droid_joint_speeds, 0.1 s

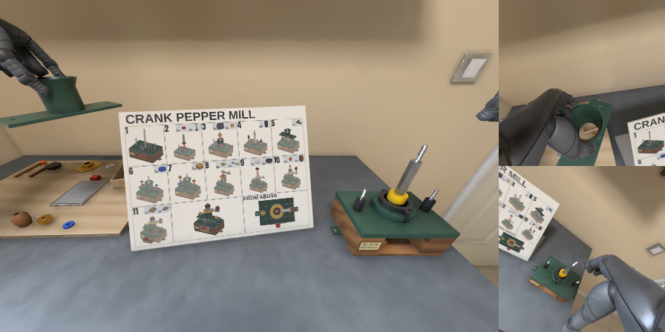R joints 157 62 -82 99 -78 111 -140, 400 -322 305, 0 0 -100, 100 0 0, 96, tips 15 -12 123, 21 106 124, 4 106 125, -13 107 122, -28 104 102. L joints 141 50 -79 59 92 -93 37, 593 375 321, 11 -39 -91, -96 -28 0, 36, tips 15 -12 124, 15 -81 125, 6 -45 63, -10 -43 56, -22 -42 51. Torso joints 134. Base. Head 0 17. Camera 215 0 368, 86 0 -52, 0 -100 0

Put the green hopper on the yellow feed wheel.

[0.00, 0.00, 0.00, 0.00, 0.00, 0.00, 0.00, 0.00, 0.000, 0.000, 0.000, 0.000, 0.000, 0.000, 0.000, 0.000, 0.000, 0.000, 0.000, 0.000, 0.000, 0.000, 0.000, 0.03, -0.36, 0.25, -0.15, 0.25, -0.19, -0.21, 0.79, 0.000, 0.000, 0.000, 0.000, 0.000, 0.000, 0.000, 0.000, 0.000, 0.000, 0.000, 0.000, 0.000, 0.000, 0.000, 0.001, 0.000, 0.000, 0.00, 0.00, 0.00]
